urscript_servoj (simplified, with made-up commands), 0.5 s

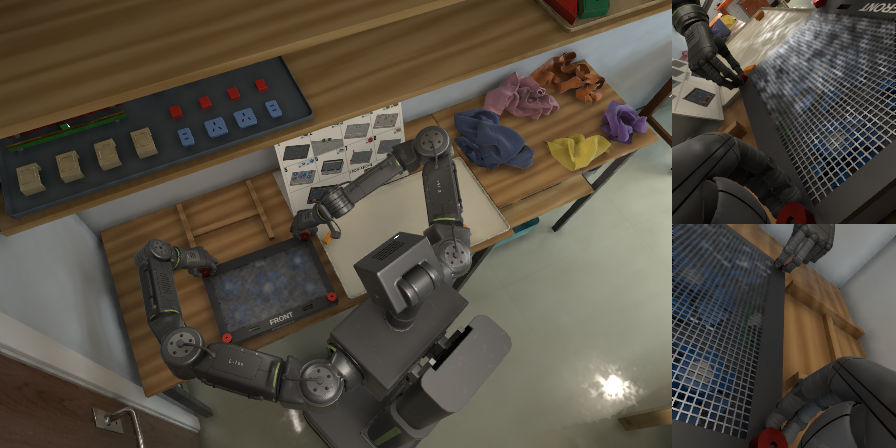R joints 104 47 -122 124 58 -37 47, 455 -91 51, 0 0 -100, 70 72 0, 21, tips 13 21 105, 20 54 106, 5 53 105, -8 35 49, -18 34 44. L joints 86 37 -97 60 130 -80 -94, 566 199 51, 0 0 -100, 34 94 0, 20, tips 13 -23 104, 20 -56 106, 5 -55 105, -8 -36 47, -19 -35 43. Torso joints 603. Base. Camera -42 341 1362, 31 -36 -88, -70 -71 4
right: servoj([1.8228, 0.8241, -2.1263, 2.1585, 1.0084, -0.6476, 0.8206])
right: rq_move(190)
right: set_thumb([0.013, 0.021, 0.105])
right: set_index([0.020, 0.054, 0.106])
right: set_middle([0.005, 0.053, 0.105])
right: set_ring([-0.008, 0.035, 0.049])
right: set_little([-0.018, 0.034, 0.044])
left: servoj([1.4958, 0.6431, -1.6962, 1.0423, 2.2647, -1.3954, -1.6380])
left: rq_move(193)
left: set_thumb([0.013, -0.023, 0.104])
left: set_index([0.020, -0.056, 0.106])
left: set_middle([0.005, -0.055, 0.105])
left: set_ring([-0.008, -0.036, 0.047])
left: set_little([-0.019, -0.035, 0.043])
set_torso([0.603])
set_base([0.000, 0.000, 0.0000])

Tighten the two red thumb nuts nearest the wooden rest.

right: servoj([1.7891, 0.8224, -2.0671, 2.2013, 0.9043, -0.7885, 1.0470])
right: rq_move(152)
right: set_thumb([0.013, 0.014, 0.105])
right: set_index([0.020, 0.062, 0.106])
right: set_middle([0.005, 0.062, 0.105])
right: set_little([-0.018, 0.035, 0.045])
left: servoj([1.5628, 0.8276, -1.7826, 1.3680, 2.1865, -0.9852, -1.1066])
left: rq_move(154)
left: set_thumb([0.013, -0.016, 0.104])
left: set_index([0.021, -0.063, 0.106])
left: set_middle([0.005, -0.063, 0.105])
left: set_ring([-0.008, -0.036, 0.048])
left: set_little([-0.019, -0.035, 0.044])
set_torso([0.601])
set_base([0.000, 0.000, -0.0001])
